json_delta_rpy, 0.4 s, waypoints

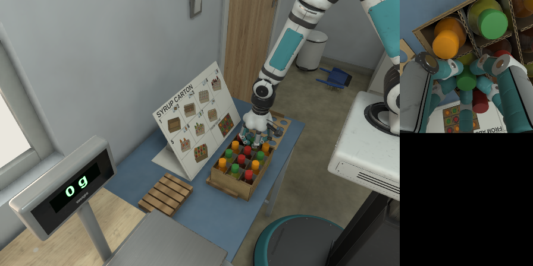R 427 44 109, 2 1 -100, 98 21 2, 25, tips 0 -20 145, 19 -6 146, 12 17 146, -13 17 146, -20 -6 146. Base. Camera 201 803 870, 38 -62 -69, -85 -53 1

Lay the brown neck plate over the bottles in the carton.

{"arm": {"position": {"x": -0.4, "y": -1.7, "z": 0.2}, "thumb": {"thumb_x": 0.0, "thumb_y": 0.6, "thumb_z": 0.0}, "index": {"index_x": -0.6, "index_y": 0.1, "index_z": -0.1}, "middle": {"middle_x": -0.4, "middle_y": -0.5, "middle_z": -0.2}, "ring": {"ring_x": 0.5, "ring_y": -0.4, "ring_z": 0.0}, "little": {"little_x": 0.0, "little_y": 0.2, "little_z": -0.1}}, "base": {"forward": 0.2, "left": 0.0, "turn_left": 0.0}}
